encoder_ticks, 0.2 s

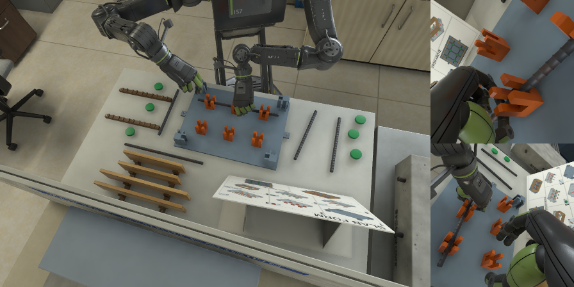R joints 79 74 -61 116 107 -73 -18, 403 -253 192, 0 0 -100, 50 87 0, 49, tips 15 15 124, 23 79 125, 7 78 125, -10 40 66, -21 39 59. L joints 69 6 -88 107 30 -101 66, 421 -57 25, 10 28 -95, -93 37 1, 0, tips 18 -35 105, 20 -57 108, 7 -43 66, -10 -40 59, -21 -40 53. Torso joints 349. Base. Camera 995 -144 916, -45 -5 -89, 8 99 -9
2949,2893,1354,3367,3266,1219,1841,49,15,15,124,23,79,125,7,78,125,-10,40,66,-21,39,59,2833,2117,1050,3267,2385,902,2800,0,18,-35,105,20,-57,108,7,-43,66,-10,-40,59,-21,-40,53,349,0,0,2048

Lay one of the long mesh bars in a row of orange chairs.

2949,2893,1354,3367,3267,1219,1840,49,15,14,124,23,79,125,7,78,125,-10,40,65,-21,39,59,2833,2117,1051,3267,2386,902,2799,0,18,-36,104,20,-54,107,7,-43,64,-10,-40,58,-21,-41,52,349,0,0,2048
